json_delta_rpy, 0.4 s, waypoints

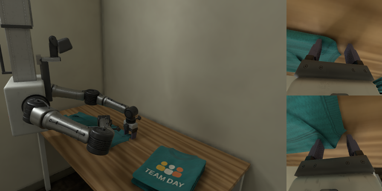R 380 -195 23, -2 7 -100, 30 -95 -8, 66. L 587 -133 23, -2 7 -100, 30 -95 -7, 66. Base. Camera 99 -1260 690, 44 85 -29, 89 -45 3

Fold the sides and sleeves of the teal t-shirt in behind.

{"right": {"position": {"x": -0.2, "y": -0.7, "z": -10.1}}, "left": {"position": {"x": 0.0, "y": -0.7, "z": -10.8}}, "base": {"forward": -0.1, "left": 0.0, "turn_left": 0.0}}
